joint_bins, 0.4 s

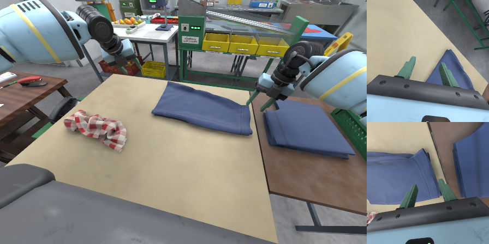R joints 117 26 -78 58 -88 91 41, 660 -198 89, -2 22 -98, -18 -96 -21, 54. L joints 138 50 -104 80 85 -66 -119, 690 366 173, 49 1 -87, 42 -88 23, 60. Torso joints 347. Base. Camera 209 17 443, 63 14 -77, 22 -98 0

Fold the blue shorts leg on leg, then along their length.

126 128 125 135 120 123 103 124 128 128 128 128 128 128 128 139 128 128 128 128
